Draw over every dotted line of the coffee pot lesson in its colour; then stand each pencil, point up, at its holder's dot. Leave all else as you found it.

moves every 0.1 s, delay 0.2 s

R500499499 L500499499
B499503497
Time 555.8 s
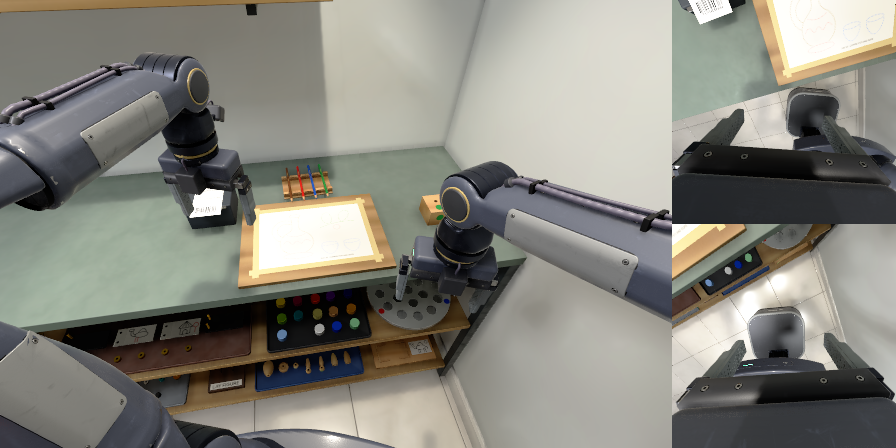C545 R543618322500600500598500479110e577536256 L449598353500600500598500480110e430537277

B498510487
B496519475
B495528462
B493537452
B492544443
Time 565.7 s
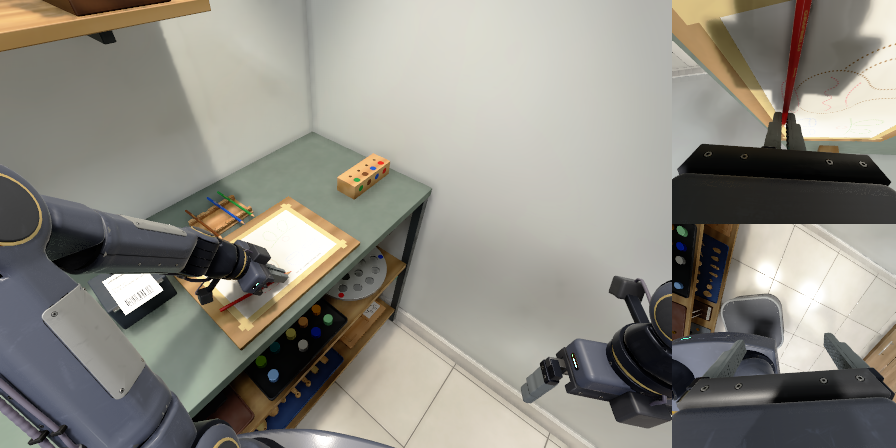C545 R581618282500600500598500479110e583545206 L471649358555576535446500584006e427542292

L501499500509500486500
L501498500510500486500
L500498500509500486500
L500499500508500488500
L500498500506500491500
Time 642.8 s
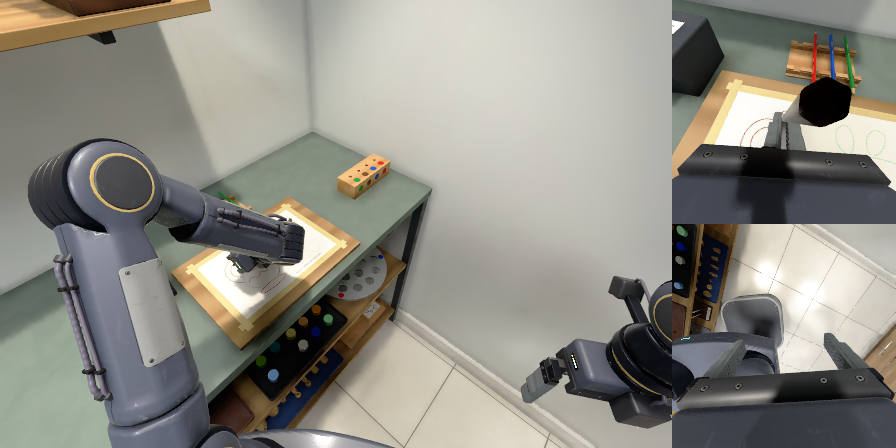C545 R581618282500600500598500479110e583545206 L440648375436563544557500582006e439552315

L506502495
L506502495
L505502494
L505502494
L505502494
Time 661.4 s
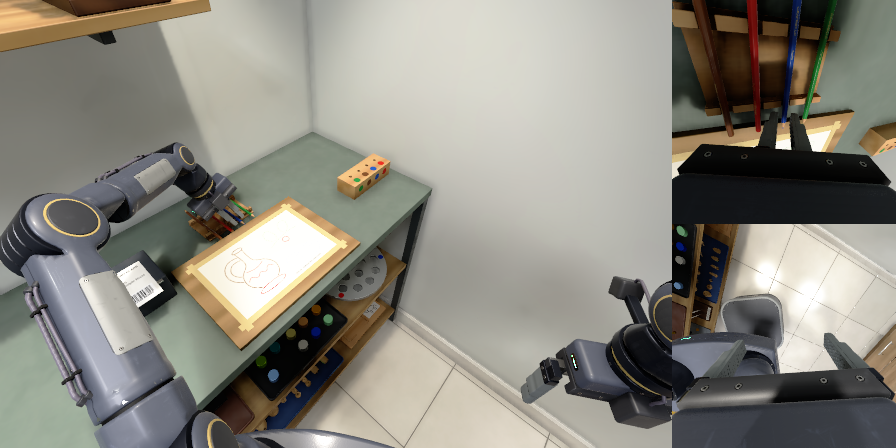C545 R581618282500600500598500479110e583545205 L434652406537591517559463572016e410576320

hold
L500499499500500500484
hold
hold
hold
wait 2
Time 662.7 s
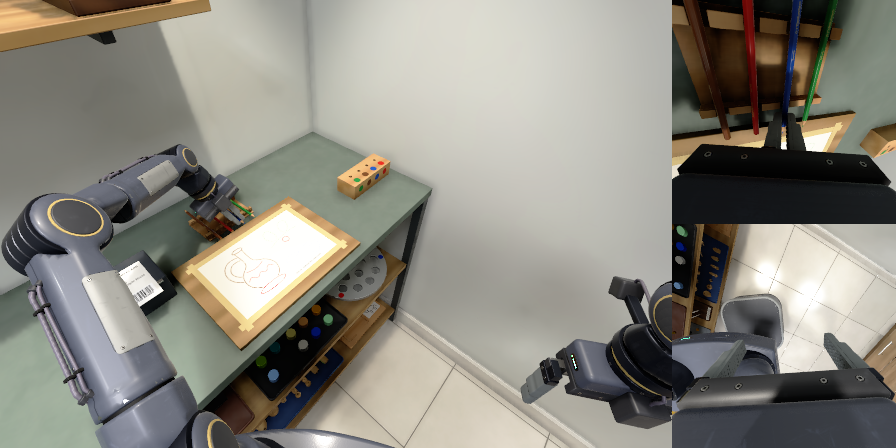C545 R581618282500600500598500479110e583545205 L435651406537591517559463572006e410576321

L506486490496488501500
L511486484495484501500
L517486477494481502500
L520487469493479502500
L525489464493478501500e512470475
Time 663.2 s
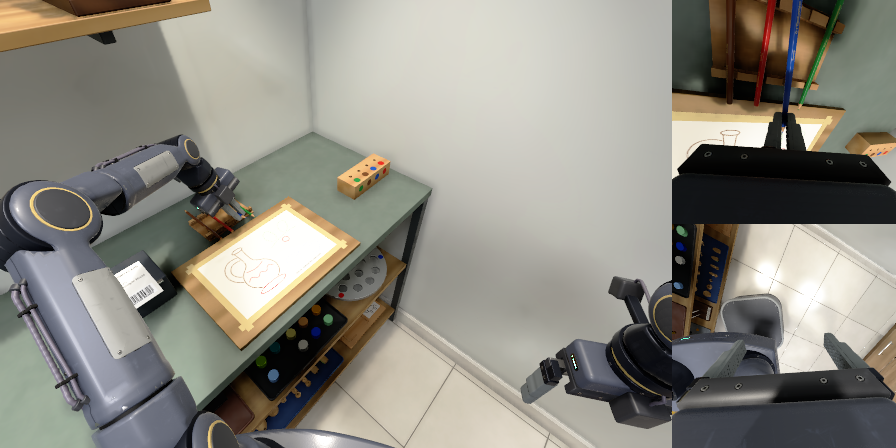C545 R581618282500600500598500479110e583545205 L439644401531593519543468585006e413568316

L527492461493478499500
L529495459493478499500
L531497457492477498500
L530500458492477498500
L529503459493477497500
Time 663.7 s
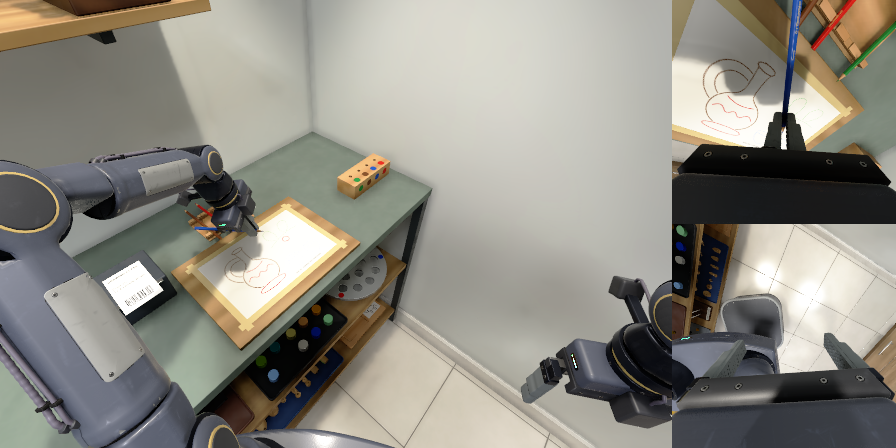C545 R581618282500600500598500479110e583545206 L453639381523596518505481598006e420551303

L526506463494478497500
L523508467494478496500
L518510475494480496500
L513511482495482496500
L508512489496486497500
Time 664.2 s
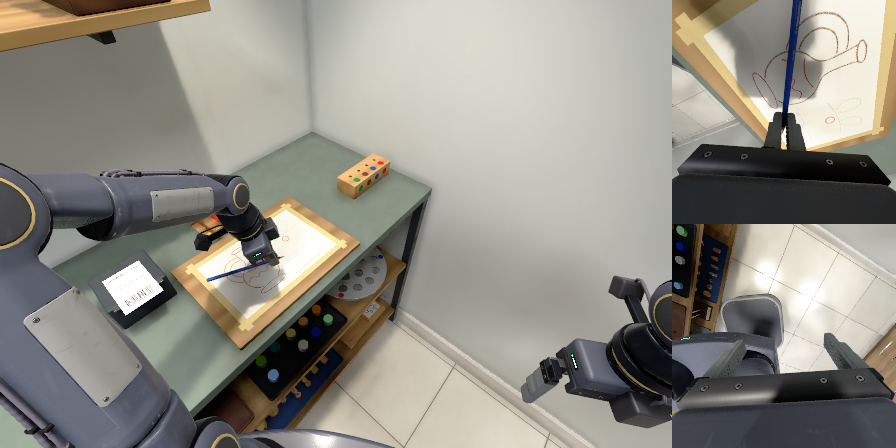C545 R581618282500600500598500479110e583545206 L467643362522596515463494593006e427543294

L505512493498491497500
L502510497502496494500
L501507499506499491500
L500504500507500488500
L500501500508500486500
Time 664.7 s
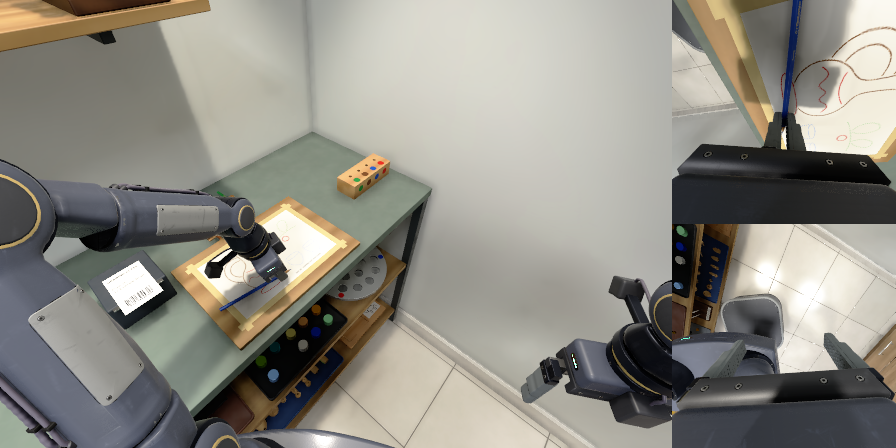C545 R581618282500600500598500479110e583545206 L470649358528594518447500585006e427543294

L500499500509500486500
L501499499509500486500
L501499500509500486500e468516494
L501500500509500486500
L500499500509500486500
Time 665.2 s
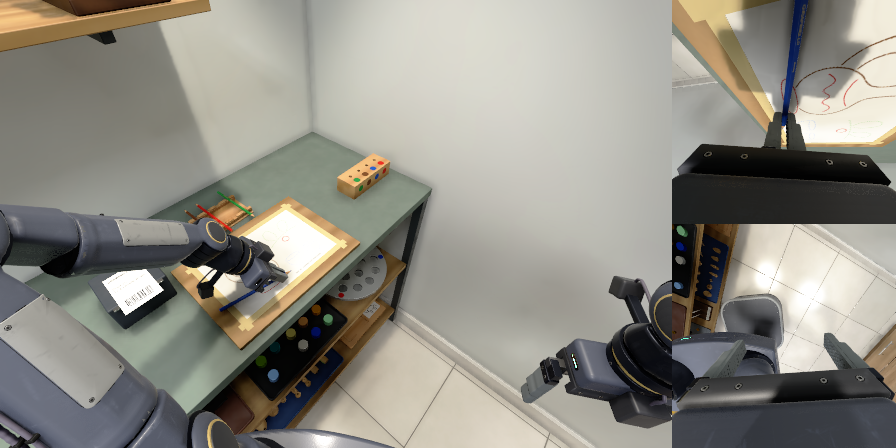C545 R581618282500600500598500479110e583545206 L471649358549581531446500584006e418546290

L500499500509500486500
L500499500509500486500
L501499500509500486500
L501499500510500485500
L501498500509500486500
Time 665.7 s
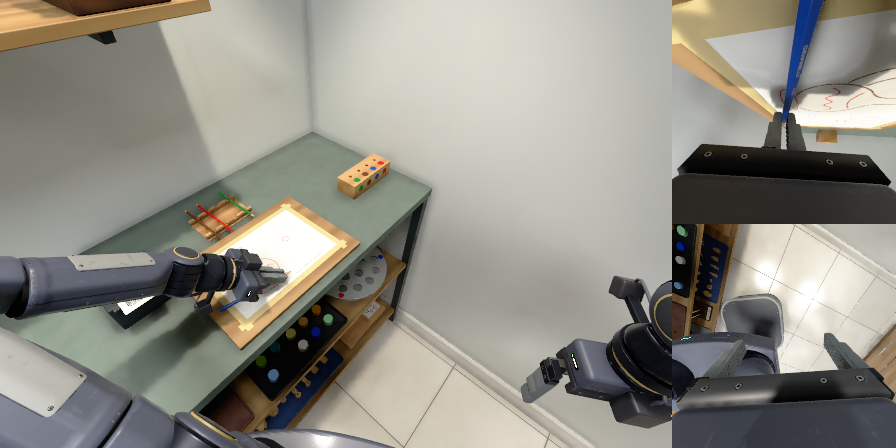C545 R581618282500600500598500479110e583545206 L471649358567561543446500584006e397561286

L500499500508501488500
L501498499506501491500
L501493499503500495500
L501486499501501498500
L501486499500504501500
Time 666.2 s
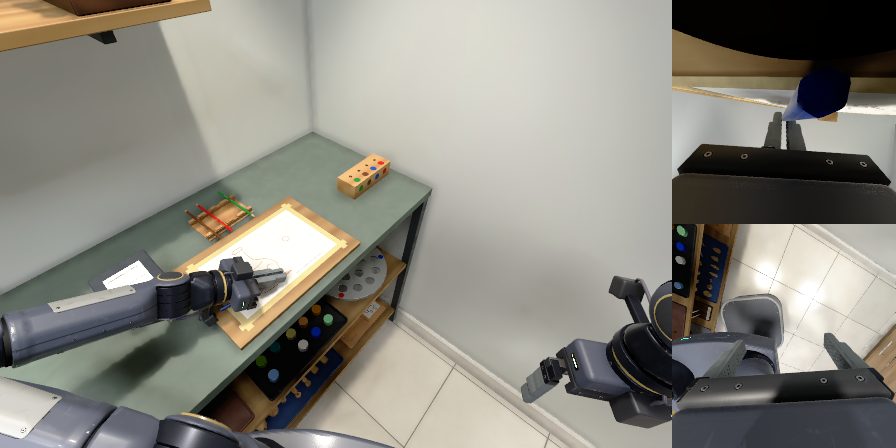C545 R581618282500600500598500479110e583545206 L471648358577540549446500584006e379586280

L502489500499508503500
L504492501497513504500
L504492502496517507500
L504492504496520510500
L504493505497521513500
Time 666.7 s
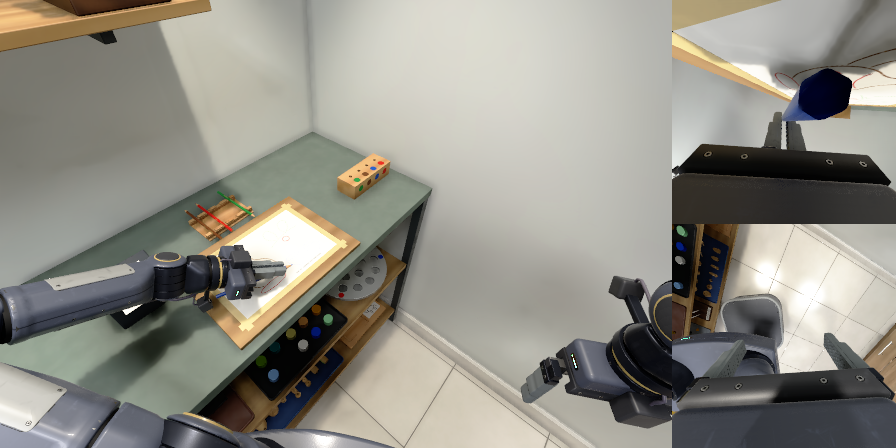C545 R581618282500600500598500479110e583545206 L472642358582544536459500591006e385576282

L504495507497520515500e526483528
L503496508497519518500e525487527
L501498508499517519500e526489524
L500499508500516520500e526490522
L500500508501515521500e525491521
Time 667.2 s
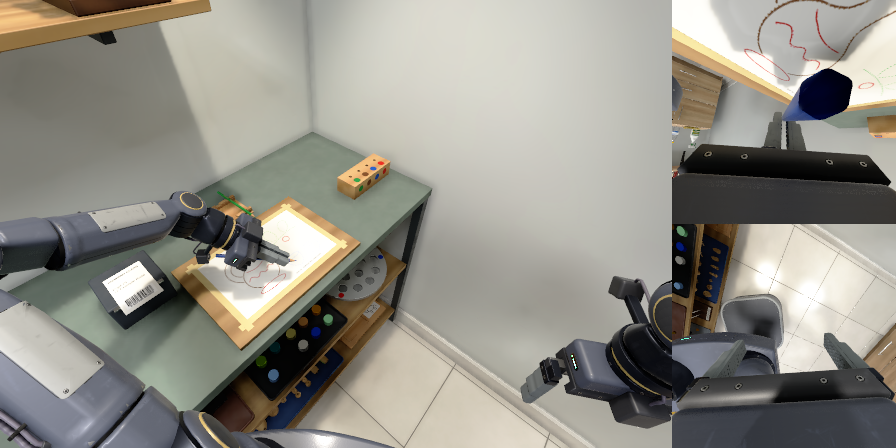C545 R581618282500600500598500479110e583545205 L474640362573568503496500600006e400563297

L500501508503513521500e524492518
L499502508504513522500e525493516
R500500499 L498501508505513522500e525494514
L498501508506512522500e524493512
L497502507507511522500e523493511
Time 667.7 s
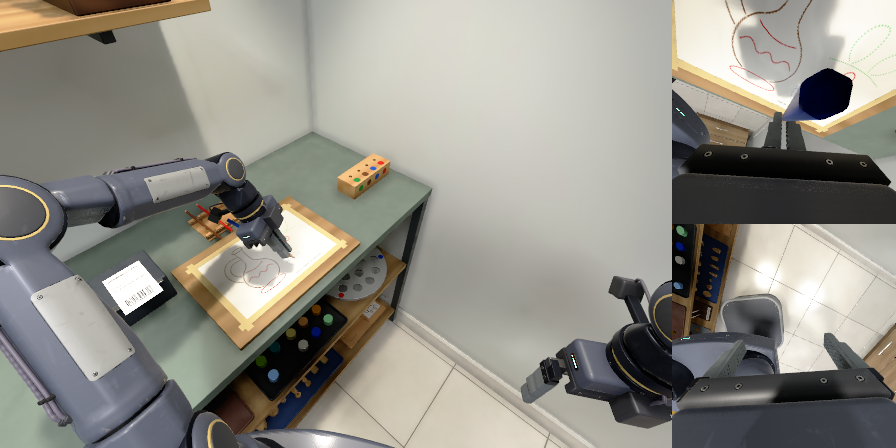C545 R581618282500600500598500479110e583545205 L473640367540591491523500597006e413559308

L497502507508511522500e522494509
L497502508509511521500
L497502507510511521500
L496502507511511521500
L497501506510509518500
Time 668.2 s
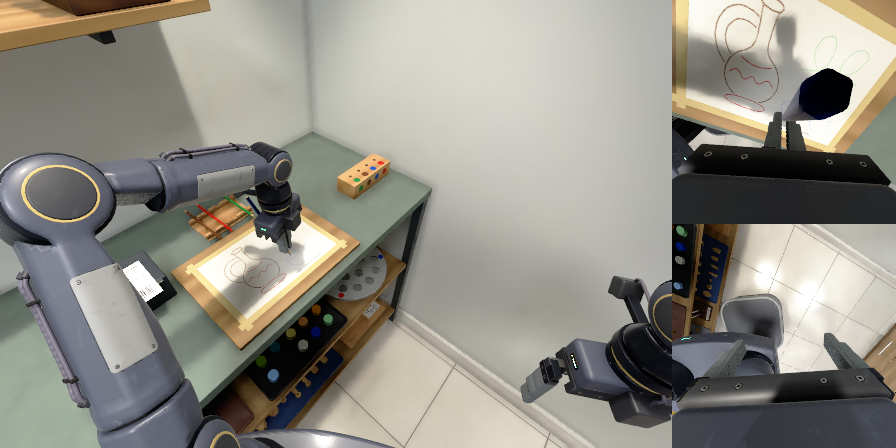C545 R581618282500600500598500479110e583545206 L471641372499600501544500590006e426556313

L498501505509507514500
L498502504507505510500
L499502503504504506500
L500501501502502503500
L500500500
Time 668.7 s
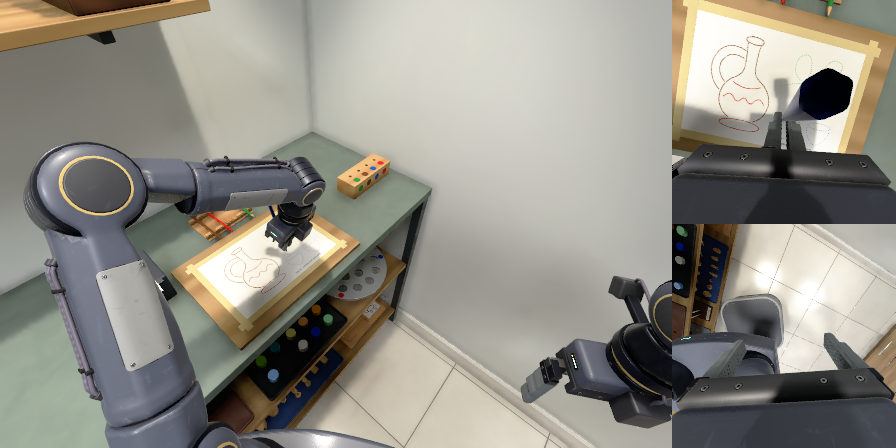C545 R581618282500600500598500479110e583545206 L470643375473595518556500583006e435553315

hold
hold
hold
L499505499
L499510499
L499510499
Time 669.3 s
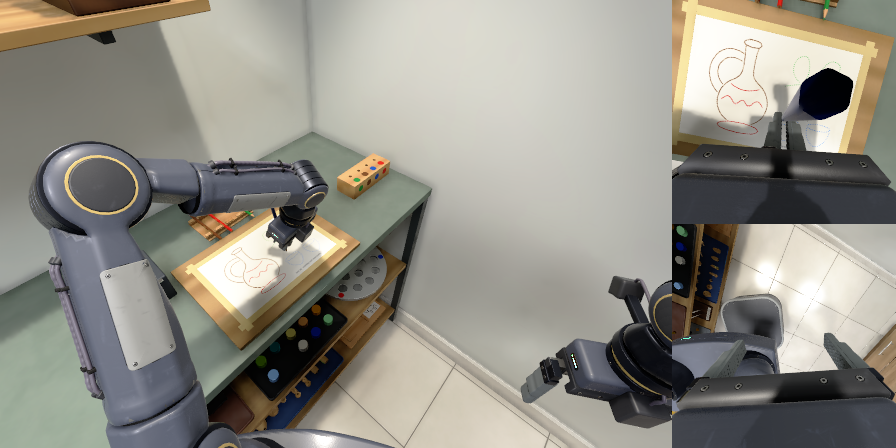C545 R581618282500600500598500479110e583545205 L470643376472594520557500582006e436553315

L499507499
L499505499
L500504499
hold
hold
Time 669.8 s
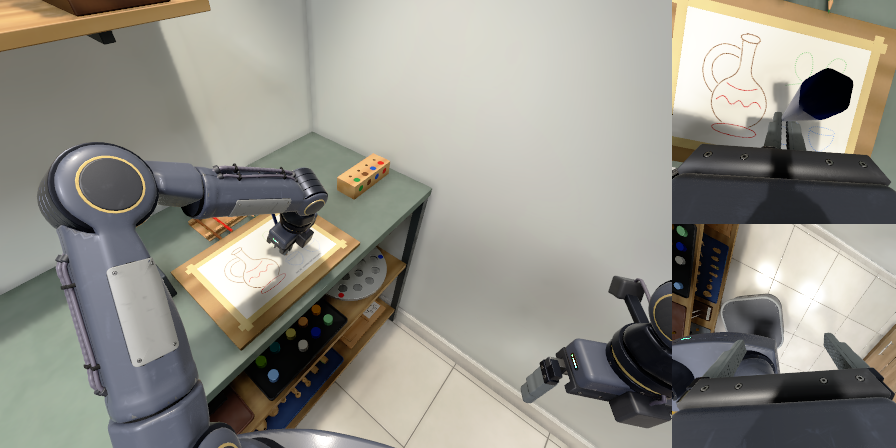C545 R581618282500600500598500479110e583545205 L470648376472594520557500582006e436555317

L500498498501500502500
L501495498504500505500
L502495498507500510500
L503497497509500514500e518500506
L503499497510500515500
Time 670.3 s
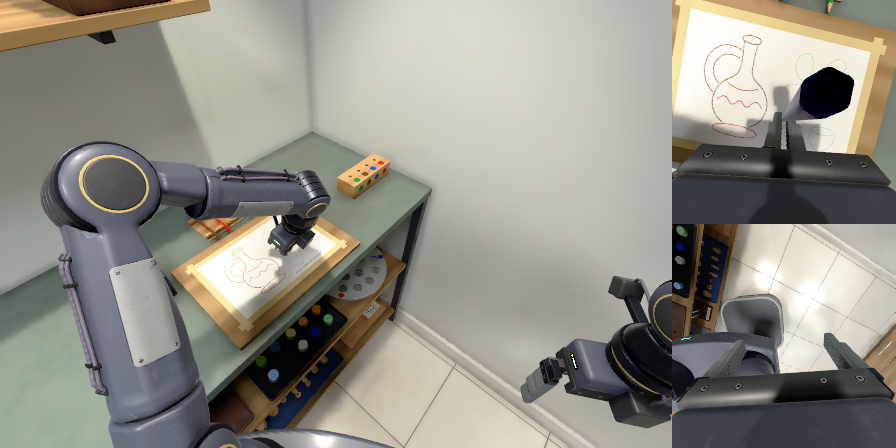C545 R581618282500600500598500479110e583545205 L470647375468592522557500582006e438554317

L503499497511500515500
L502500497511500515500
L502500497510500515500
L502500498507500511500
L501501499505500507500
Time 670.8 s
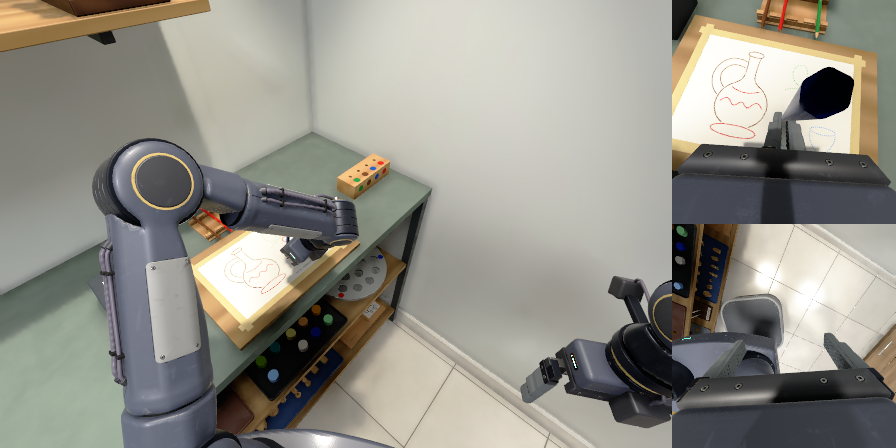C545 R581618282500600500598500479110e583545206 L472647374445575538557500582006e450555321

L499503499
L500504499501500501500
L500503499
hold
hold
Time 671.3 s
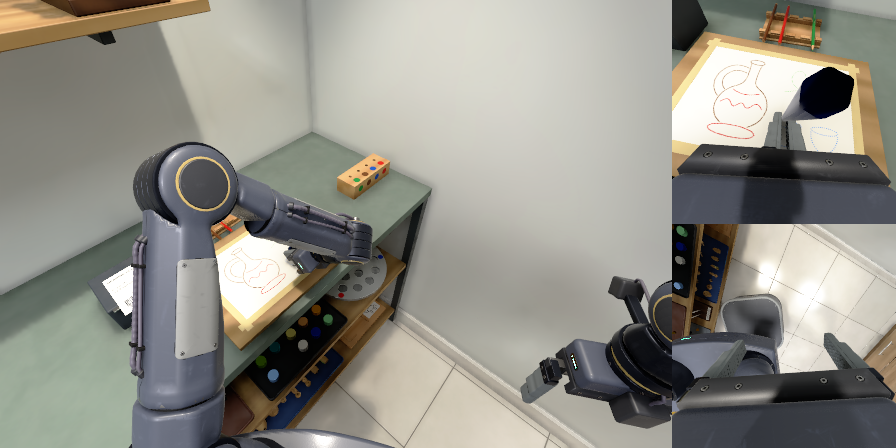C545 R581618282500600500598500479110e583545205 L472648374437564543557500582006e457558323

L501502501
L503502503
L505502504
L505502504
L504502504
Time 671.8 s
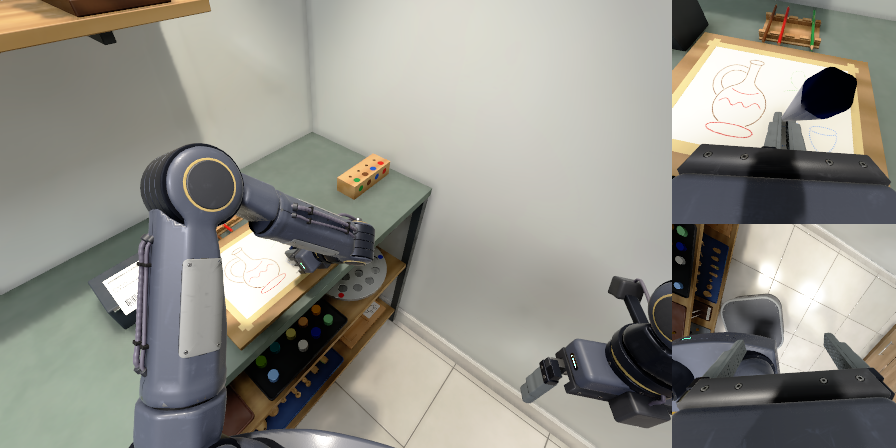C545 R581618282500600500598500479110e583545206 L473648375436563543556500583006e458558324

L504502504
L504502504
L504502504
L504502504
L504502504
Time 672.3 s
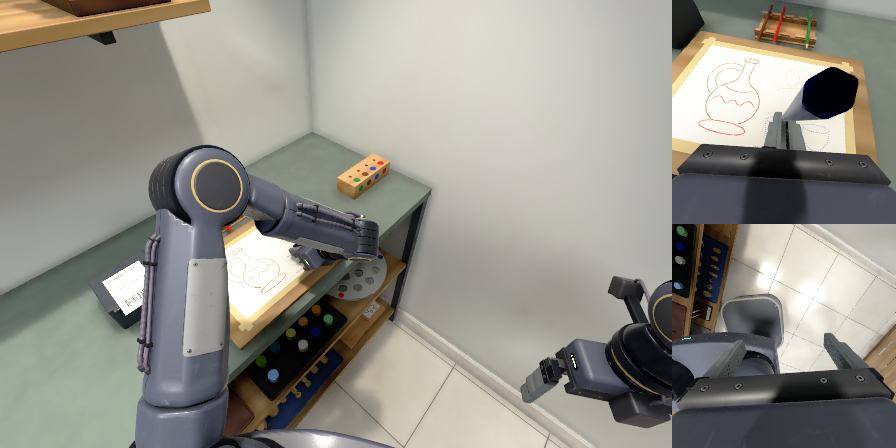C545 R581618282500600500598500479110e583545206 L475648377436563543556500583006e460559325

L505502504
L505502504
L505502502
L505502501
L505502500
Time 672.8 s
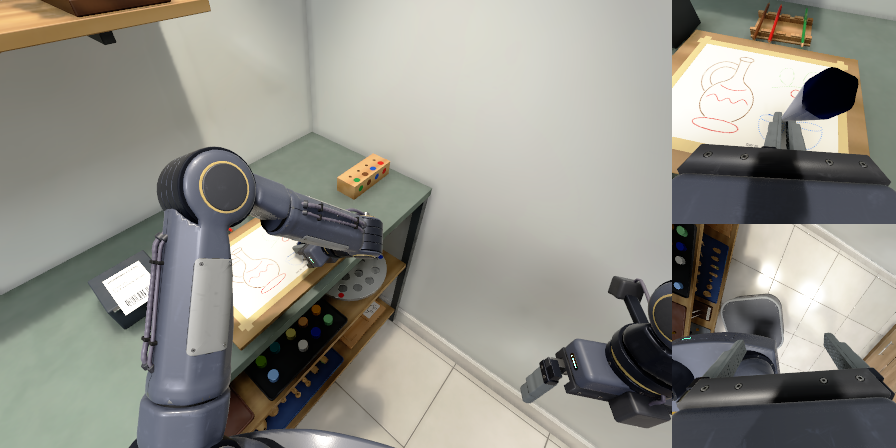C545 R581618282500600500598500479110e583545206 L477648378436563543556500583006e462561326

L504502499
L502502497
L500502496
L499502494
L498502493
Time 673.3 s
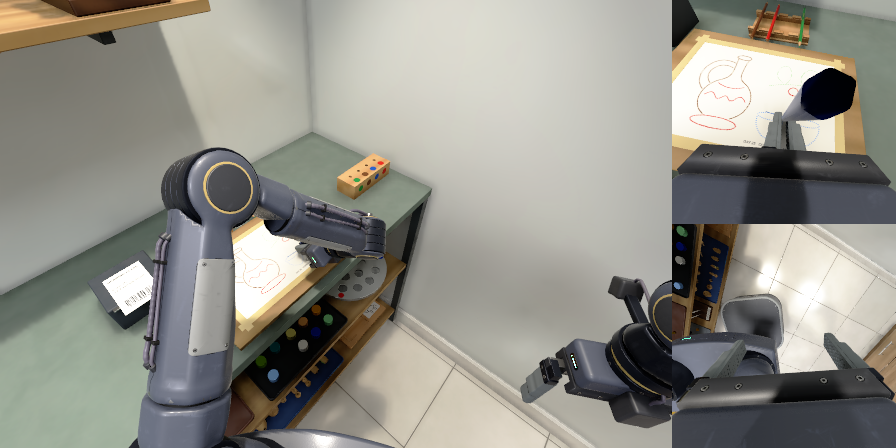C545 R581618282500600500598500479110e583545206 L479648378436563544557500582006e463561326

L497502493
L496502493
L495502493
L495501493
L496499495
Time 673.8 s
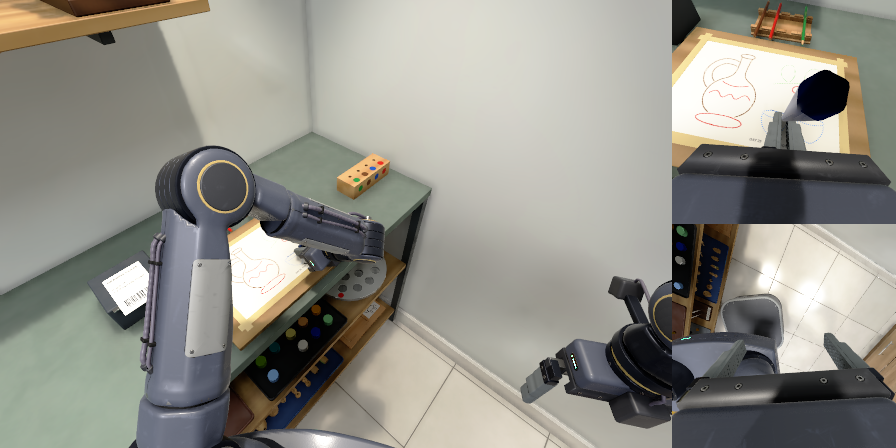C545 R581618282500600500598500479110e582545206 L478648376437563545557499582006e462560325

L496496498
L492495499e491498498
L488496498
L488499498
L493501498
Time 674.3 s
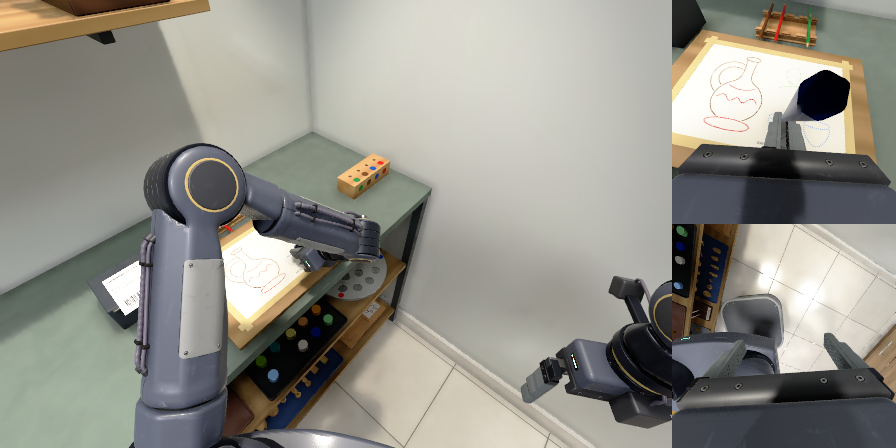C545 R581618282500600500598500479110e583545205 L475647375437564543556500583006e459558324

L497504499
L499505499
L498504497
L497502494
L495502493
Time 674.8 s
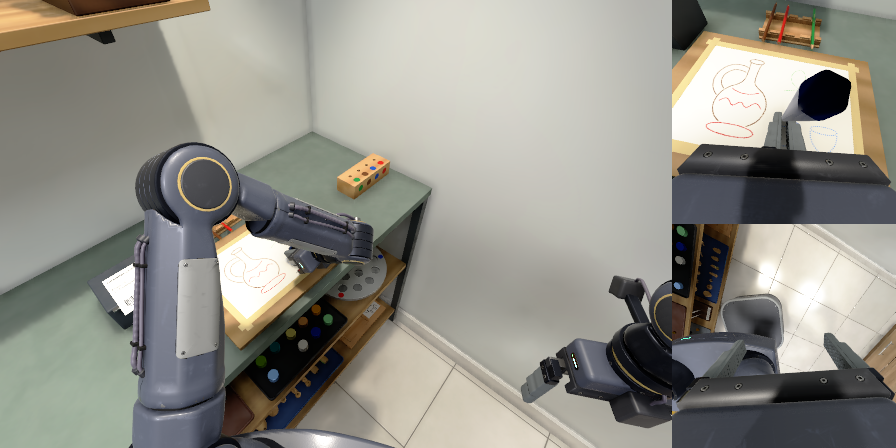C545 R581618282500600500598500479110e583545206 L473648374437564544557500582006e457558324

L495502493
L496502493
L497502493
L499502494
L500502494
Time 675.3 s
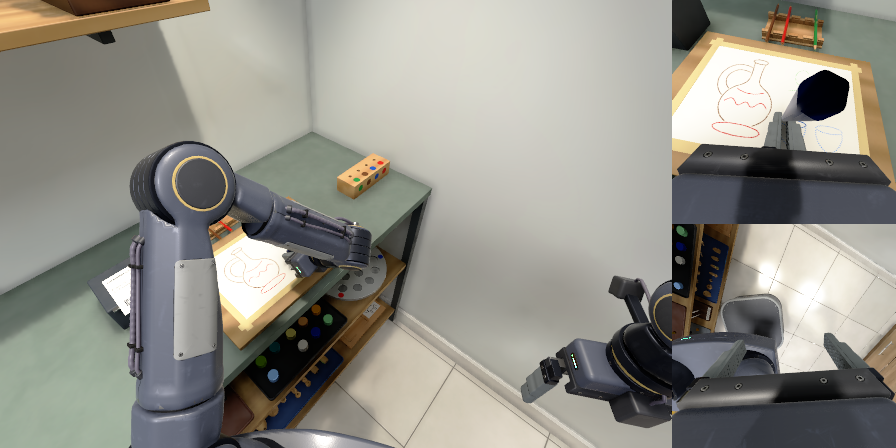C545 R581618282500600500598500479110e583545206 L471648372437563545557499582006e457557323

L502502496
L503502498
L504502499
L506502500
L506502501
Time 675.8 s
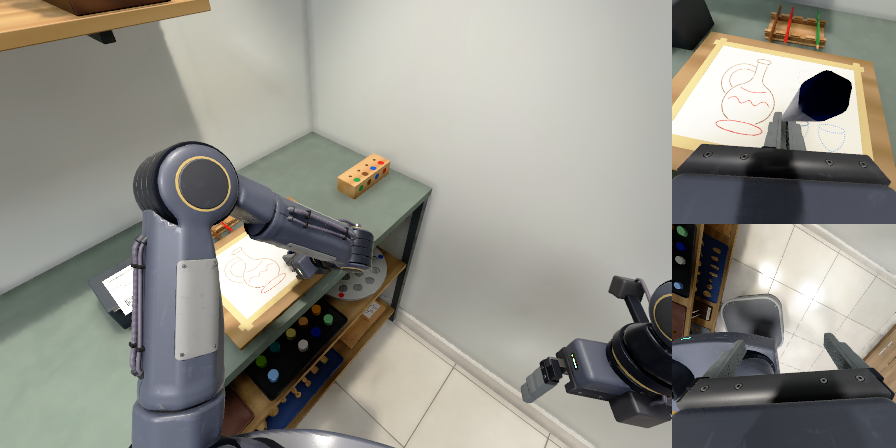C545 R581618282500600500598500479110e583545206 L472648371436563544556500583006e458557323

L506502503
L506502503
L506502503
L505502504
L505502504
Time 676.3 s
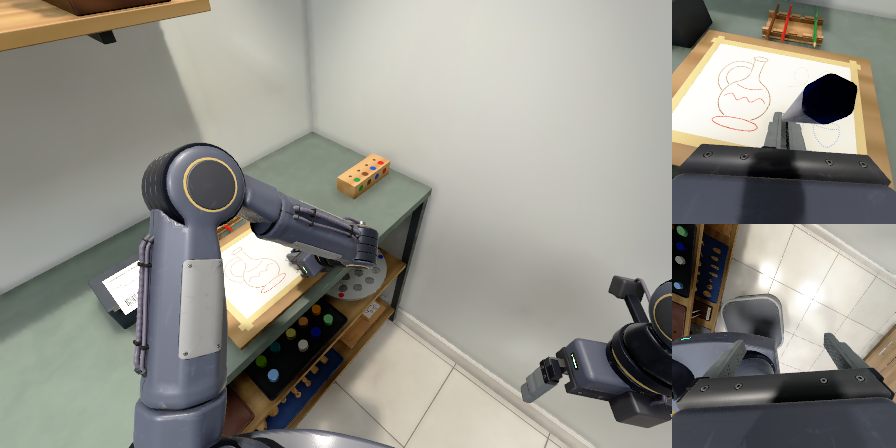C545 R581618282500600500598500479110e583545206 L474648372436563543556500583006e459558324

L504502504
L504502504
L504502504
L504502504
L504502505
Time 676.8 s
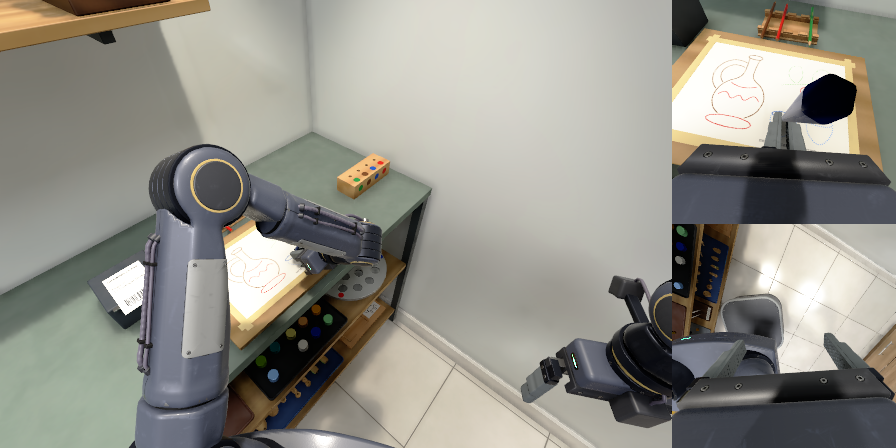C545 R581618282500600500598500479110e583545206 L476648374436563543556500583006e461559325

L504501505
L502499503
L500496501
L501495502
L503495504
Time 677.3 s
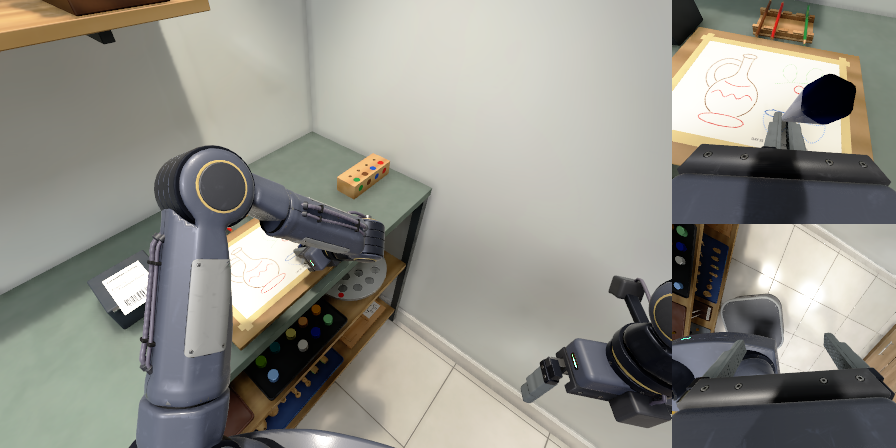C545 R581618282500600500598500479110e583545205 L478648376437564543557500582006e461559325

L504498505
L502502503
L500504501
L500505500
hold
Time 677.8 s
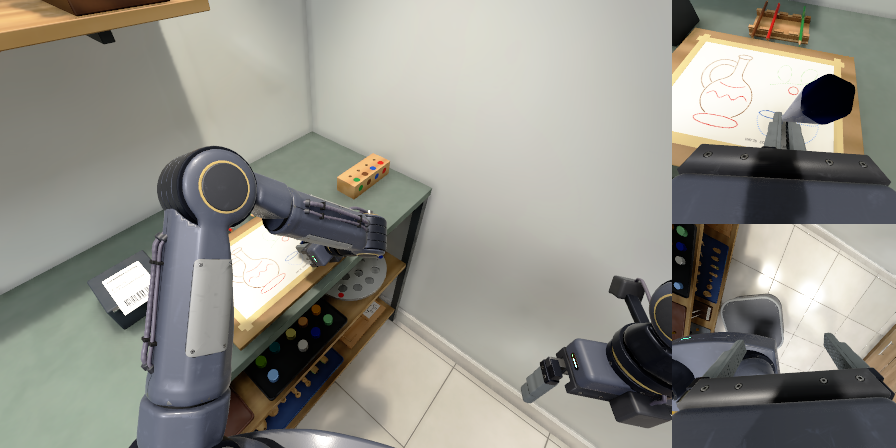C545 R581618282500600500598500479110e583545205 L479647378437564543557500582006e462560325

hold
L501502497
L503502494
L504502493
L504502493
L504502493e499502502
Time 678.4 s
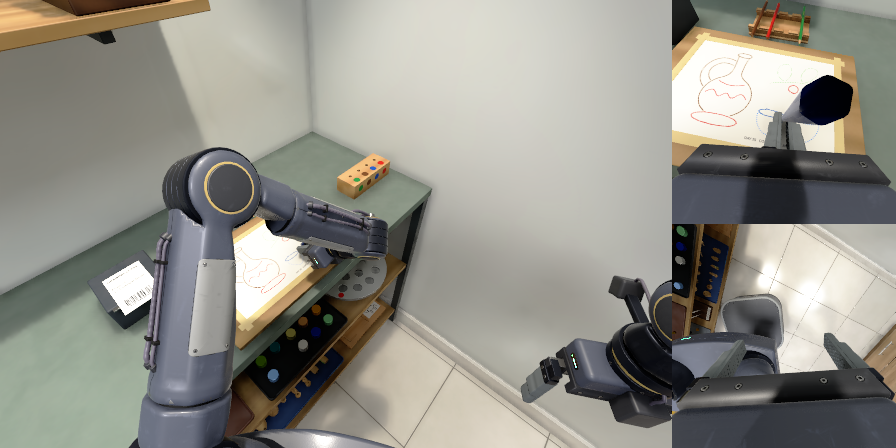C545 R581618282500600500598500479110e583545206 L480648377436563544557500582006e463561326

L503502493
L502502493
L502502492
L502502492
L501502492
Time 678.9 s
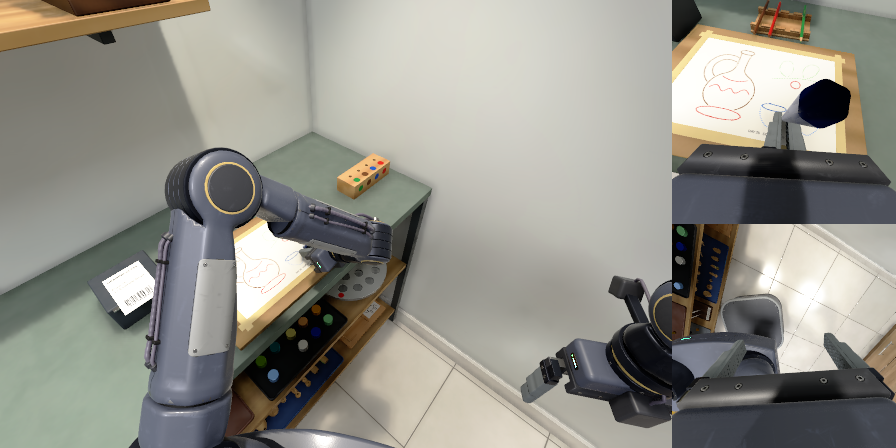C545 R581618282500600500598500479110e583545205 L481648375436563544557499582006e464561326

L501502492
L500502492
L500502492
L499502492
L499502492
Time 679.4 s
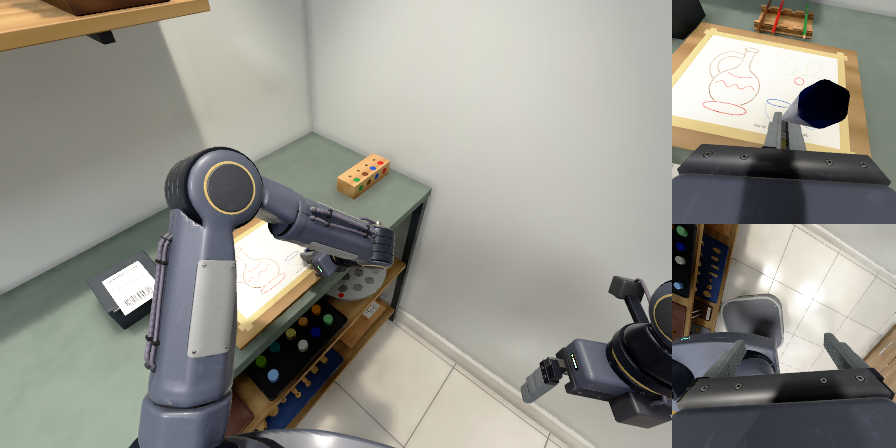C545 R581618282500600500598500479110e583545205 L482648372436563544557499582006e464560325

L498502493
L497502493
L496501493
L497499495
L495496498
